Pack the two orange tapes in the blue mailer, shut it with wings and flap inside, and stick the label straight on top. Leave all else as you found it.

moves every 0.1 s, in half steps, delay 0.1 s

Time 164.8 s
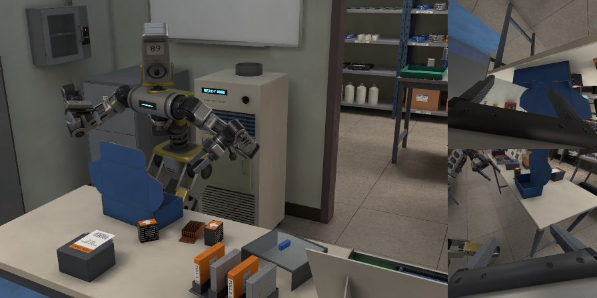C519 R350644761550554433429482432110e313671842 L467666685425562479520491402110e523671756

hold
R500496500 L500496500
R500486500e500486500 L500486500e500486500
R500472500e500472502 L500472500e500470500
R500460500e500460500 L500460500e500460500
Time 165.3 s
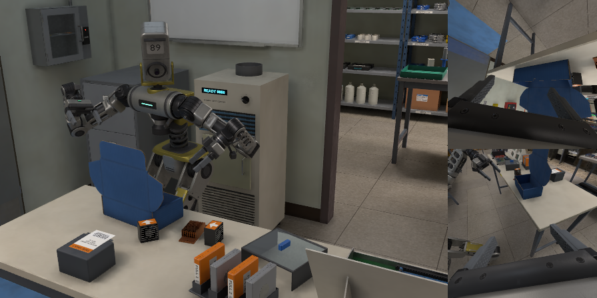C519 R350642761550554433429482432110e313670842 L467664685425562479520491402110e523670756

R500452500e498454496 L500452500e500456496
R500450500e498454496 L500450500e500456496
R500454500e498456498 L500454500e500456498
R500458500e500458500 L500458500e500458500
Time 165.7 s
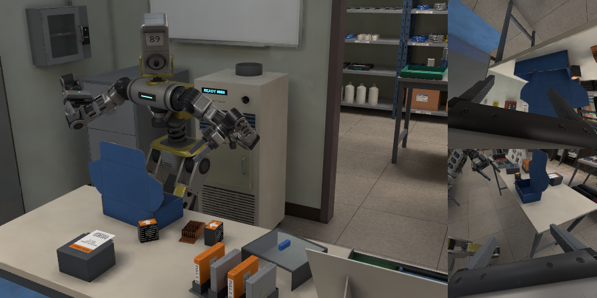C519 R350632761550554433429482432110e313660841 L467654685425562479520491402110e523660755

R500460500e500458502 L500460500e500458500
R500460500e500460502 L500460500e500460502
R500458500e500458500 L500458500e500460500
R500460500e500460500 L500460500e500460500
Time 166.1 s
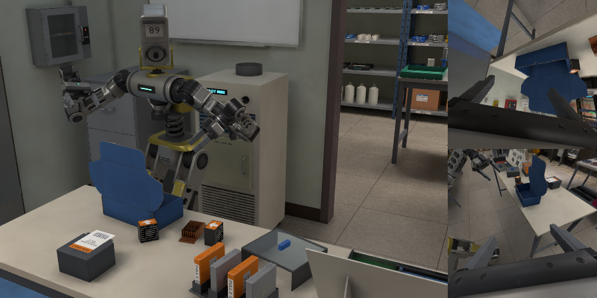C519 R350622761550554433429482432110e313651841 L467644685425562479520491402110e523651755

R500462500e500462500 L500462500e500460502
R500462500e502462500 L500462500e500460502
R500460500e502460502 L500462500e500460502
R500468500e504464506 L500468500e500462504
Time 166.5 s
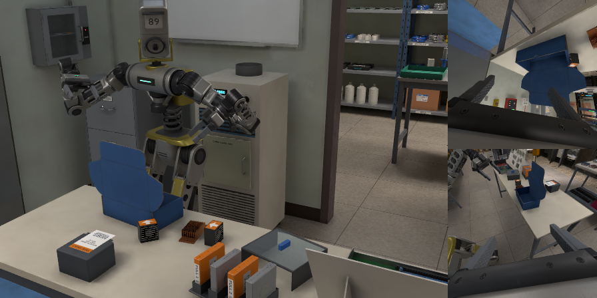C519 R350614761550554433429482432110e313642841 L467636685425562479520491402110e523642755

R500480500e504476506 L500480500e500472504
hold
hold
hold
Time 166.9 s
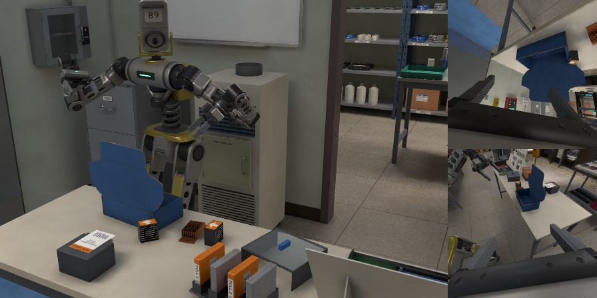C519 R350610761550554433429482432110e313637842 L467632685425562479520491402110e523636756

hold
hold
R500492498498502498500
R500482494498504494500
R501468488495506486500
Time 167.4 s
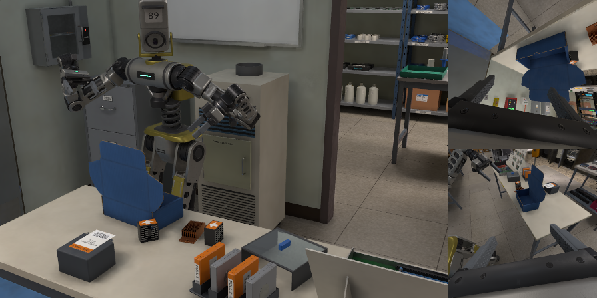C519 R350610761550553432428482433110e313637842 L467632685425562479520491402110e523637756

R501454482493508480500
R499444478491510475500
R499440476491512475500
R499442478491512475500
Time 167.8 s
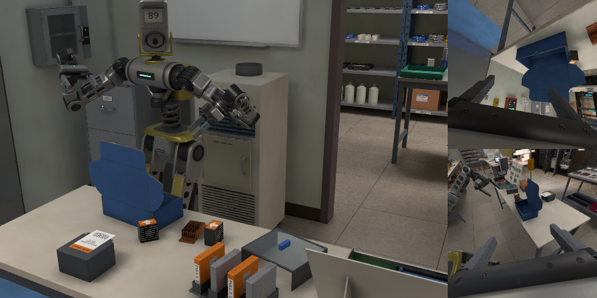C519 R350600758553543427422489438110e313636838 L467632685425562479520491402110e523637756

R499446480491512477500
R499462486495508484500
R498478492496504492500
R498490496498502496500
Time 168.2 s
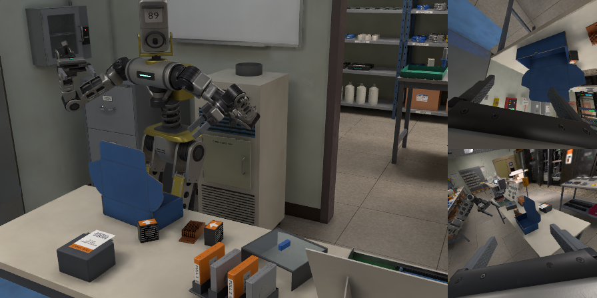C519 R350589754553531421417499444110e313634833 L467632685425562479520491402110e523637756

R500496498
hold
hold
R494494498502500502500
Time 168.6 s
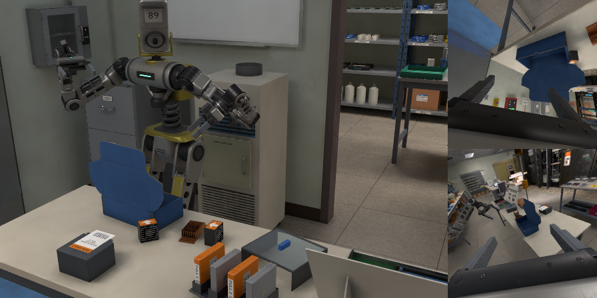C519 R350588753553529420416500445110e313634833 L467632685425562479520491402110e523637756

R486484493506500504500
R477470485514498507500
R469456480520498509500
R465442484523500511500
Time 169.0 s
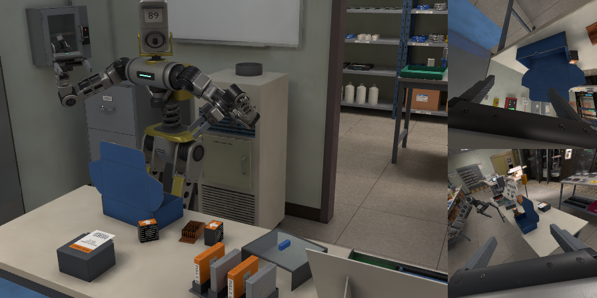C519 R346583751552537423417501444110e311628830 L467632685425562479520491402110e523637756

R465434488523502513500
R469434490519504515500
R473442490513506513500e502420470
R478460491505506510500e505450478
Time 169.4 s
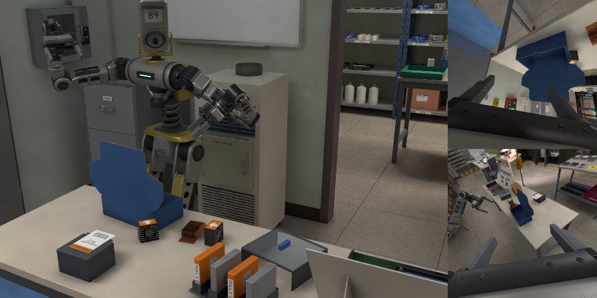C519 R339570748546553429416501446110e308606821 L467632685425562479520491402110e523637756

R484476491502506506500
hold
R498498498
R500500500498500500500
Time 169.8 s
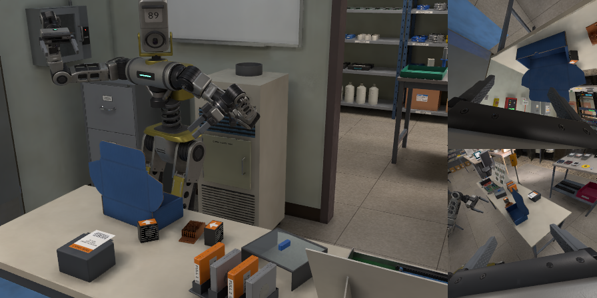C519 R337565747542556429414499449110e308599818 L467632685425562479520491402110e523636756

R500500500
hold
B499500504
B498500512
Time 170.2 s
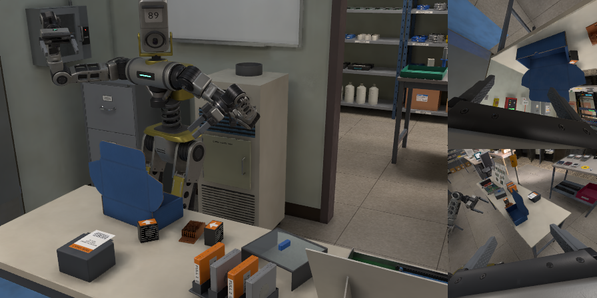C519 R337565746542556428414499449110e308599818 L467632685425562479520491402110e523637756

B496500522
B495500531
R502500498 B493500539
L502500500 B492500546
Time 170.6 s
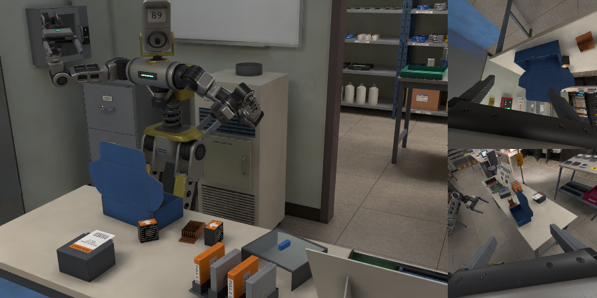C519 R343565741547556432418499442110e310599812 L478632690426562473527491404110e528636763

B491499553
L502500502 B490499560
B489499565
B488499570
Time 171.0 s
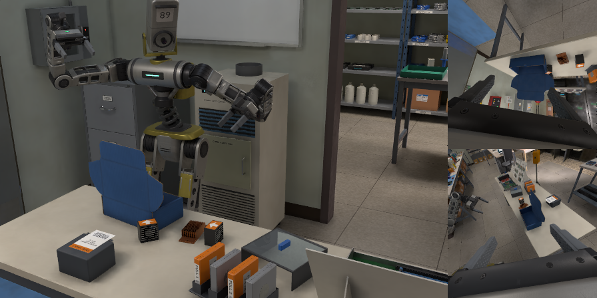C519 R361565731558556441429499429110e315599796 L502632704432562461543491410110e538637783

R502498500 B487499575
B487499578
B486499580
L500500500 B486499581
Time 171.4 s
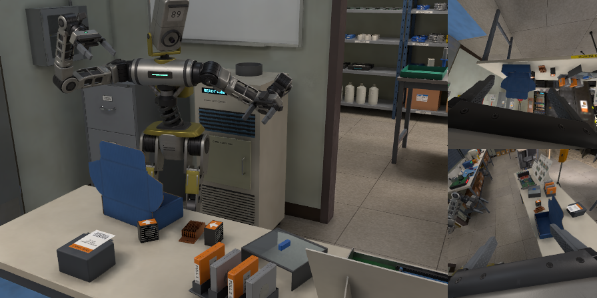C519 R386565723570556456447499415110e327599776 L530632729443562447562491422110e547637813

B486499582
R500500500 B486499581
L500500500 B486499579
B487499577
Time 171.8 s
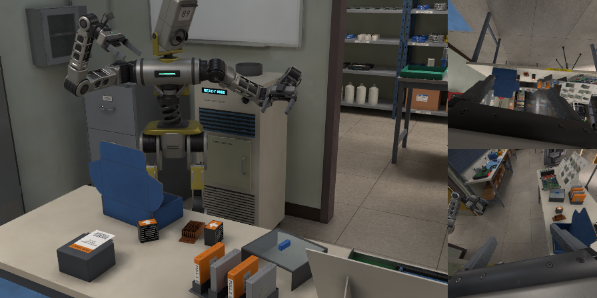C519 R415565721579556474470499405110e344599758 L553632762457562434580491440110e548637848

B488499573
B489499569
B489500563
R498500500 B490500557
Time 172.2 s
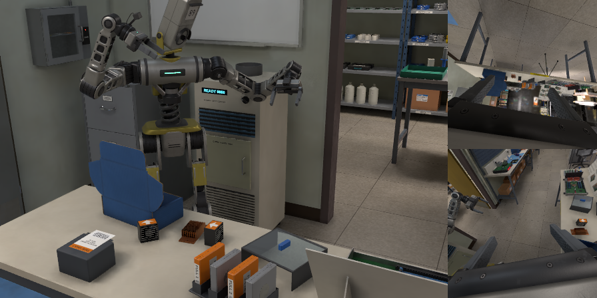C519 R440565725583556492491499400110e363599746 L566632795473562427591491459110e542637879

B491500550
L498500498 B493499543
B494500535
R498500500 L500500498 B496500527
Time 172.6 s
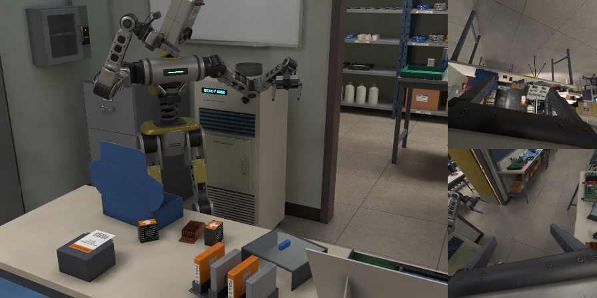C519 R456565731583556504506499400110e378599740 L570632819484562423596491473110e534637899

R498500500 L500500498 B497500518
L500500496 B498500509
B501500502
B507500500
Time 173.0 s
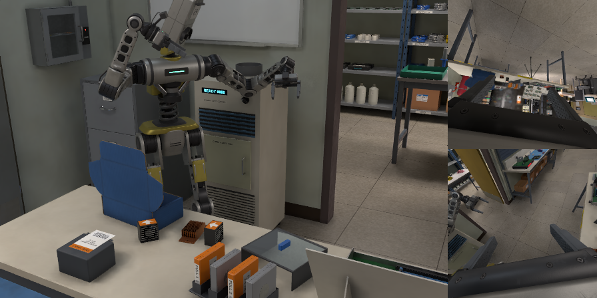C519 R460565734583556508510499401110e384599738 L571632826487562423597491477110e531637906

B514500500
B520500501
B527500502
B533500503
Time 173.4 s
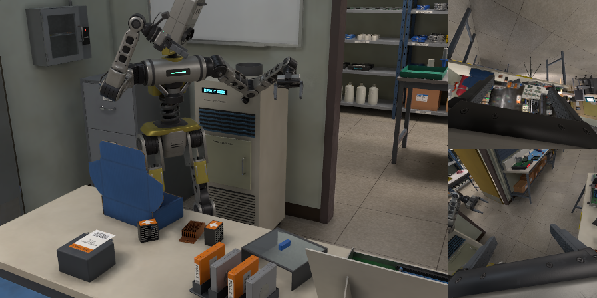C519 R463565728583556508510499401110e386599733 L574632820488562423597491477110e533637902

B539500503
B544500503
B550500503
B554500503
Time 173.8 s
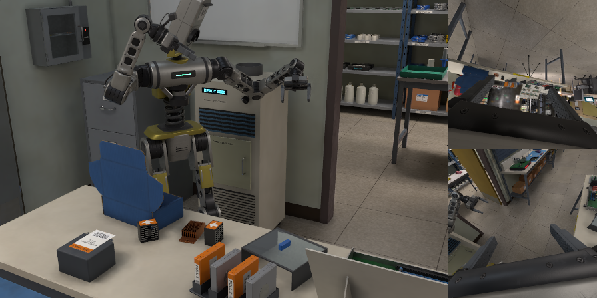C519 R472565712583556509511499401110e394599718 L582632805488562423597491478110e539637888

B558500503
B562500504
B566501504
B568501505
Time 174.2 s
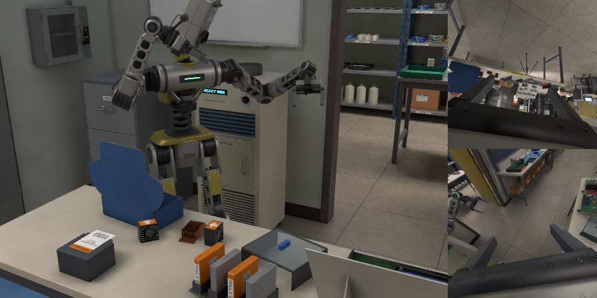C519 R485565689582556510512499401110e406599695 L593632783489562422597491479110e550637866

B570500505
B572500505
B573500504
B572500504
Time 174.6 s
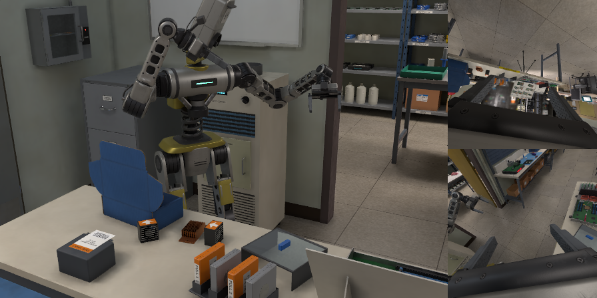C519 R500565661582556511514499401110e422599667 L608632757490562422598491481110e563637840

R500500500 B572500504
B571501505
B569501505
B567500504
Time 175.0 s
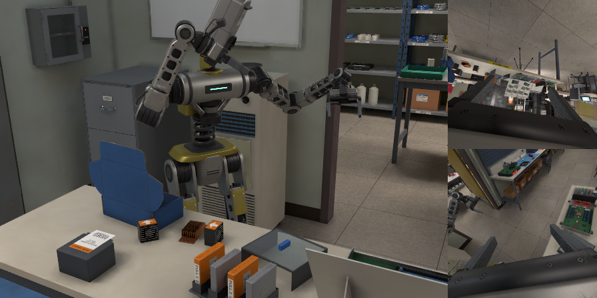C519 R516565634582556512515499401110e438599638 L623632731491562422598491482110e577636813

B564500504
B561500504
B557500504
B552500503
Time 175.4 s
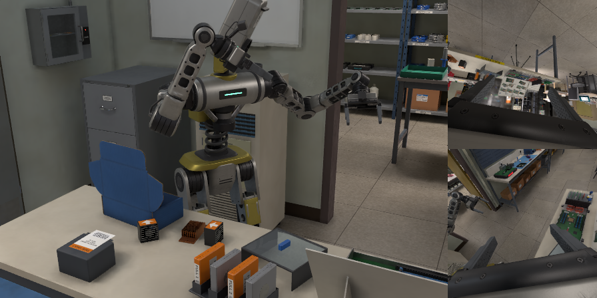C519 R531565610582556513516499401110e453599613 L636632709492562422598491483110e589636790

B547500503
B542500503
B536500502
B530500502
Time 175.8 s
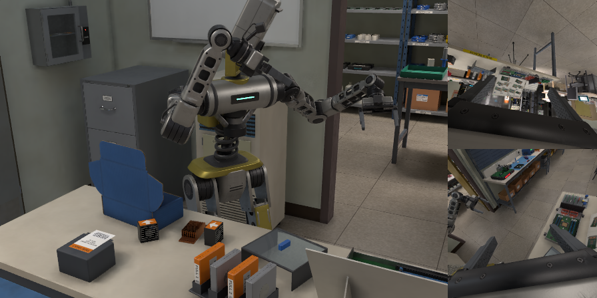C519 R542565593582556514517499402110e464599594 L646632692493562422598491484110e599636772

B524500501
B517500501
B510500501
hold
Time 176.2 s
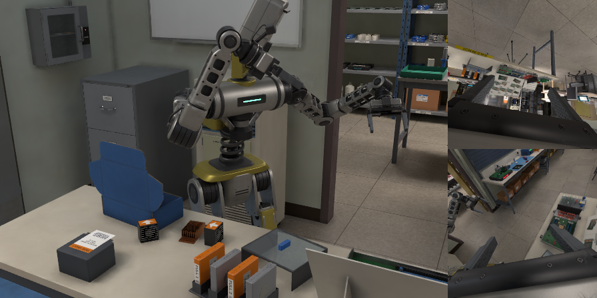C519 R547565584582556514518499402110e470599584 L650632685493562422598491484110e604636763

B500500496
B498500488
B498500480
B497500473
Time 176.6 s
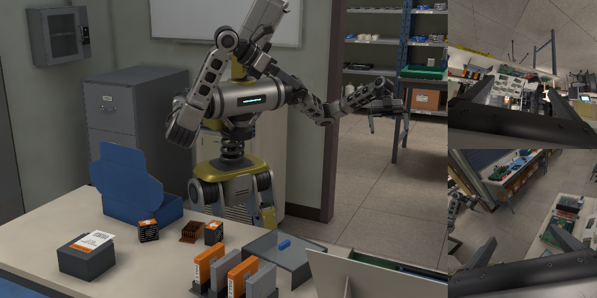C519 R544565584582556512515499401110e468599584 L650632682491562422598491482110e605636761

R498500500 L500500498 B495501465
B494501457
B493500450
L498500498 B492500444
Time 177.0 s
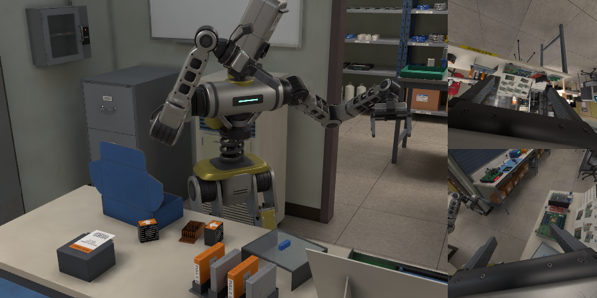C519 R530565583583556503504499400110e456599591 L647632668483562424595491471110e610636753

B491500439
R498500500 B490501434
B489501429
B489501425
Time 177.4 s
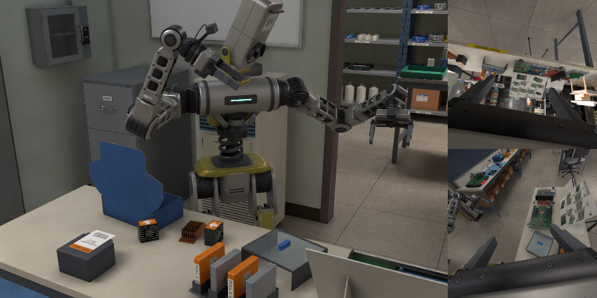C519 R506565584582556487485499401110e436599606 L637632645468562428588491453110e617636737

L500498500 B489501422
B489501419
L500500500 B488501418
B488501417
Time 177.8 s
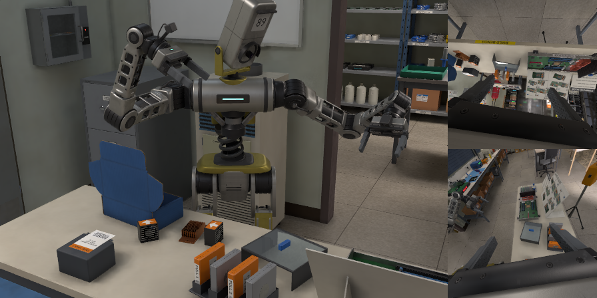C519 R478565593577556468462499408110e415599630 L619632621452562438574491434110e622636714

B488501418
B488501419
B488501420
B489500422
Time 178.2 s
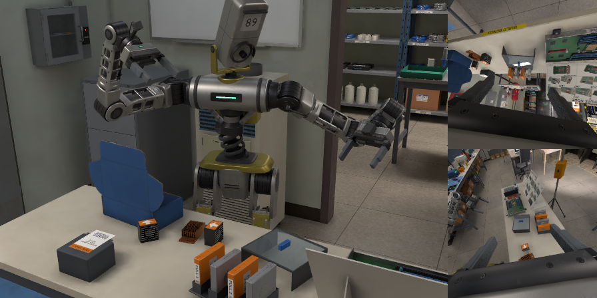C519 R451565609566556450440499420110e400599660 L595632601438562452556491417110e621636691

B490500426
R500500500 B490501431
B490501435
B491501440
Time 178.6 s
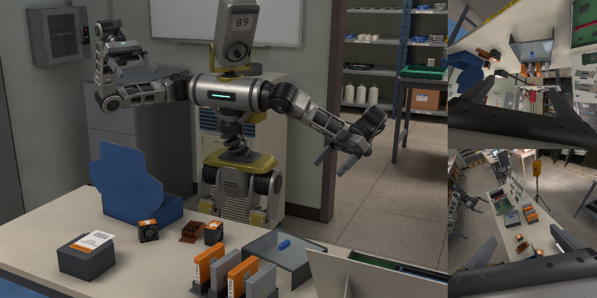C519 R431565628554556436424499435110e392599690 L570632588429562467536491407110e615636670

B493500446
L502500500 B494500453
B494500460
R502500498 B495500467
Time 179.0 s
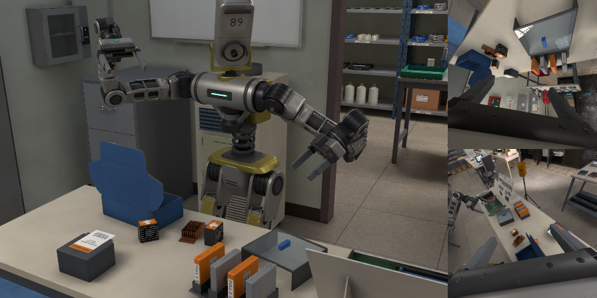C519 R420565644543556429415499448110e392599713 L551632583425562478521491403110e608636656

B496500475
B497500483
R502500498 L502500500 B499500491
hold
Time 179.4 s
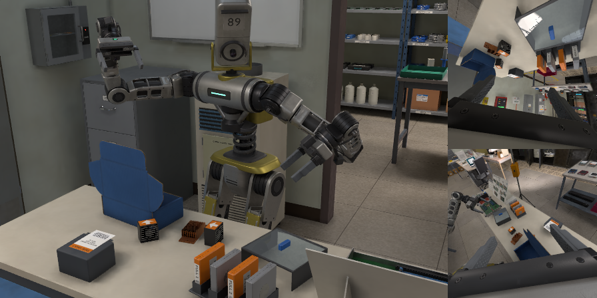C519 R416565652538556426411499454110e393599724 L543632582424562483514491401110e604636650

R500500498
hold
hold
hold
hold
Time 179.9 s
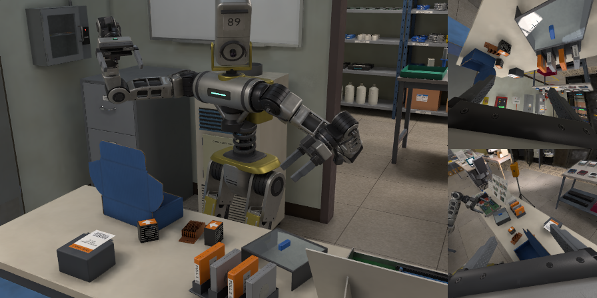C519 R416565651538556426411499454110e393599724 L543632582423562483514491401110e603637649

L492510496498504500500
L482524491494510498500
L469540482488516495500
L459550476482522493491
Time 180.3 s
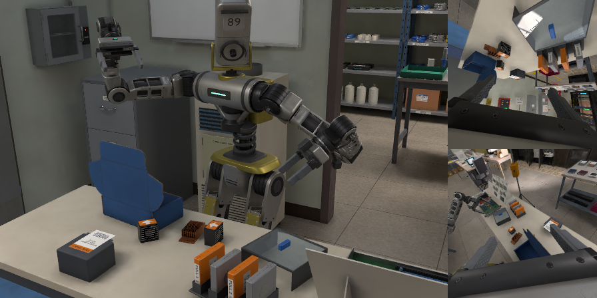C519 R416565651538556426411499454110e393599724 L540636581423563486509488401110e603637648

L455552475480526493500
L455546475478526493491
L457538478478526491500
L461530478478526491493
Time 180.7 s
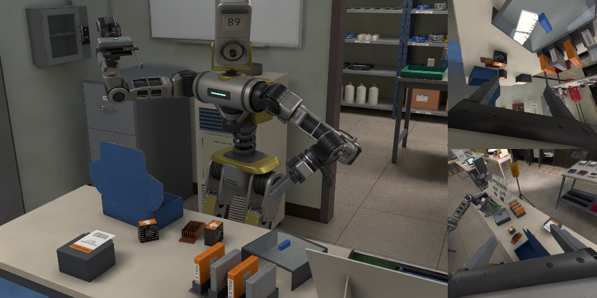C519 R416565651538556426411499454110e393599724 L530646575425565491489473404092e601636643

L463524480476526491500
L465518480477526489492
L467514482477526489500
L469512482477526489494
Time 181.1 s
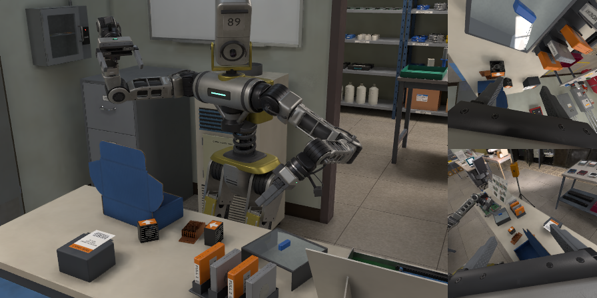C519 R416565651538556426411499454110e393599724 L522651571429570494467460415077e598632635

L471510482476524491500
L473506482477524489493
L473504484477524489500e492460467
L473504482477524489494e490462469
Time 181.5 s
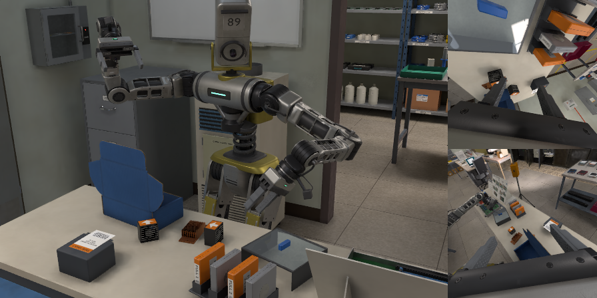C519 R416565651538556426411499454110e393599724 L516653567434575494449449431064e596626627

L477504483477524489500e486468471
L477502483477524489494
L479502485477524487500
L479502483477524487495
